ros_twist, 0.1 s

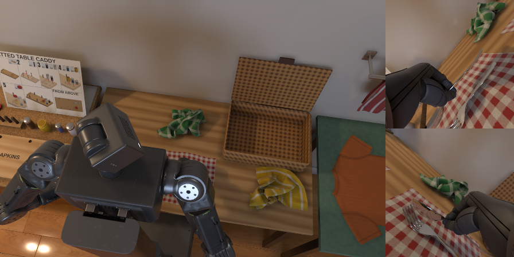R 289 -136 47, 30 6 -95, 95 4 30, 0, tips 9 39 103, 16 42 105, 3 44 105, -10 41 101, -26 43 92. L 281 190 51, 31 1 -95, -94 18 -30, 0, tips 13 -41 102, 17 -47 105, 4 -40 104, -10 -41 101, -23 -41 92. Base. Camera -208 -252 1420, 45 6 -89, 15 -99 1

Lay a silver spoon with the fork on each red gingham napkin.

right_twist: {linear: {x: 0.002, y: 0.000, z: -0.029}, angular: {x: -0.02, y: 0.01, z: -0.01}}
right_gripper: {position: 0.000}
right_thumb: {thumb_x: 0.000, thumb_y: 0.000, thumb_z: 0.000}
right_index: {index_x: 0.000, index_y: 0.000, index_z: 0.000}
right_middle: {middle_x: 0.000, middle_y: 0.000, middle_z: 0.000}
right_ring: {ring_x: 0.000, ring_y: 0.000, ring_z: 0.000}
right_little: {little_x: 0.000, little_y: 0.000, little_z: 0.000}
left_twist: {linear: {x: 0.005, y: 0.000, z: -0.037}, angular: {x: 0.04, y: 0.00, z: -0.09}}
left_gripper: {position: 0.000}
left_thumb: {thumb_x: 0.000, thumb_y: 0.000, thumb_z: 0.000}
left_index: {index_x: 0.000, index_y: 0.000, index_z: 0.000}
left_middle: {middle_x: 0.000, middle_y: 0.000, middle_z: 0.000}
left_ring: {ring_x: 0.000, ring_y: 0.000, ring_z: 0.000}
left_little: {little_x: 0.000, little_y: 0.000, little_z: 0.000}
cmd_vel: {linear: {x: 0.000, y: 0.000}, angular: {z: 0.00}}
